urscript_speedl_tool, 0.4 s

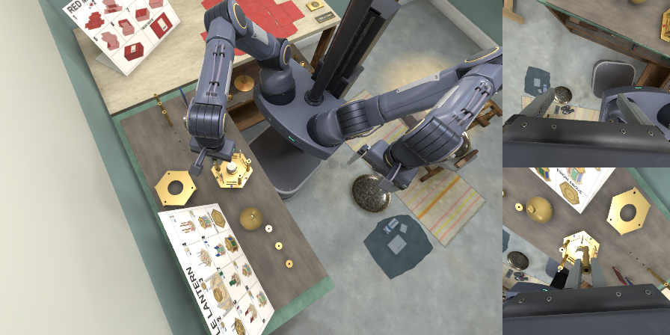R -73 656 255, -1 100 0, -97 -1 26, 15. L 363 603 197, 0 100 0, -71 0 71, 110. Base. Camera 908, 5 94 33, 100 -5 0

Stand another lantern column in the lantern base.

speedl(in_tool([0.014, -0.024, 0.014, 0.00, 0.00, 0.00]), a=5) # right
rq_move(255) # right
speedl(in_tool([0.000, -0.001, 0.000, 0.00, 0.00, 0.00]), a=5) # left
rq_move(0) # left
set_base([0.000, 0.000, 0.000])
